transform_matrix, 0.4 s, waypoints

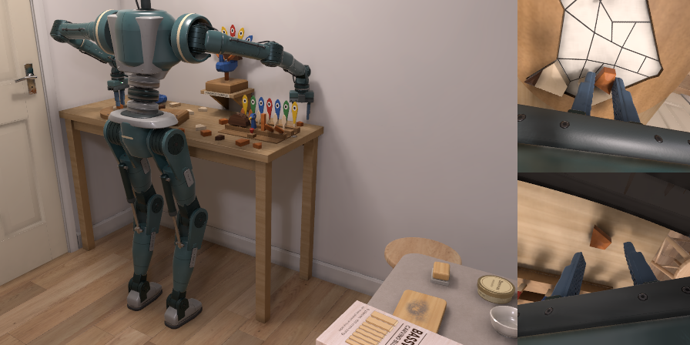R 575 -395 47, 0 0 -100, 49 -87 0, 53. L 284 485 56, -1 -1 -100, -99 -11 1, 24. Base. Camera -1442 -1465 643, 78 51 -36, 54 -84 0
right matrix: 0.870 0.493 -0.003 0.575 0.493 -0.870 -0.001 -0.395 -0.003 0.000 -1.000 0.047; gripper: 0.053
left matrix: 0.107 -0.994 -0.008 0.284 -0.994 -0.107 -0.006 0.485 0.005 0.008 -1.000 0.056; gripper: 0.024
base: 0.000 0.000 0.000

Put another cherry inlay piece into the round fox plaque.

left matrix: 0.107 -0.994 -0.007 0.284 -0.994 -0.107 -0.006 0.485 0.005 0.007 -1.000 0.046; gripper: 0.022
